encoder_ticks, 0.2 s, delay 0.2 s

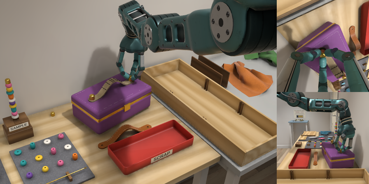R joints 31 57 31 -18 -68 -137, 570 -309 118, -8 21 -97, -33 92 23, 11, tips 0 -14 151, 12 7 151, -12 7 150. Torso joints 723. Base. Camera -95 508 754, 51 -66 -56, -78 -63 3
2402,2700,2400,1841,1275,488,11,0,-14,151,12,7,151,-12,7,150,723,0,0,2048

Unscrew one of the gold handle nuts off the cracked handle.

2405,2683,2433,1898,1302,338,0,0,3,142,-5,-5,139,4,-3,139,723,0,0,2048
